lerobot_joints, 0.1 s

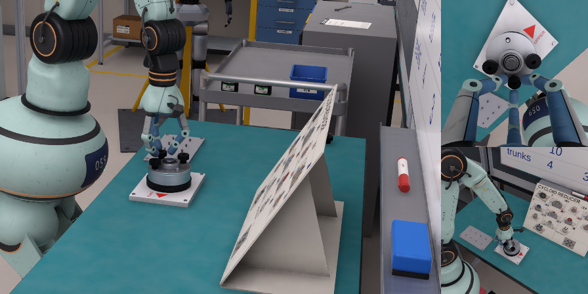R joints 25 7 142 10 24 139, 249 -127 85, 0 0 -100, -99 -12 0, 26, tips 0 -21 146, 18 10 146, -19 9 146. Torso joints 262. Base. Camera 662 -1606 656, -17 92 -34, 98 20 5
{"j1.pos": 25.5, "j2.pos": 7.2, "j3.pos": 141.7, "j4.pos": 9.6, "j5.pos": 23.7, "j6.pos": 138.8, "grip.pos": 18, "thumb_x.pos": 0.0, "thumb_y.pos": -21.5, "thumb_z.pos": 145.8, "index_x.pos": 17.9, "index_y.pos": 10.5, "index_z.pos": 145.9, "middle_x.pos": -19.0, "middle_y.pos": 9.3, "middle_z.pos": 146.4, "t1.pos": 262.0, "forward.pos": 0.0, "left.pos": 0.0, "turn_left.pos": 0.0}

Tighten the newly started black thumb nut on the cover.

{"j1.pos": 25.5, "j2.pos": 7.1, "j3.pos": 141.6, "j4.pos": 9.6, "j5.pos": 23.9, "j6.pos": 108.9, "grip.pos": 21, "thumb_x.pos": 0.0, "thumb_y.pos": -21.8, "thumb_z.pos": 145.8, "index_x.pos": 18.5, "index_y.pos": 10.8, "index_z.pos": 146.0, "middle_x.pos": -20.3, "middle_y.pos": 10.5, "middle_z.pos": 146.4, "t1.pos": 262.0, "forward.pos": 0.1, "left.pos": 0.0, "turn_left.pos": 0.0}
